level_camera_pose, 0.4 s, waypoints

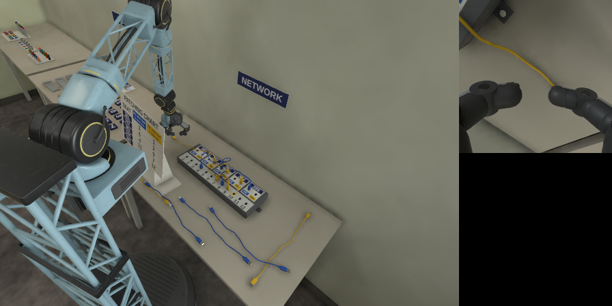R -248 953 1145, 12 98 14, -99 12 1, 27, tips 0 -26 158, 30 124 157, 0 24 160, -30 125 157. Base. Camera 1050, 4 69 73, 100 -6 0
R438738536512598514401512501027t500500500i500500500m500500500r500500500 B500500500

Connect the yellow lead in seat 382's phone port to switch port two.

R433742545497599515410504457027
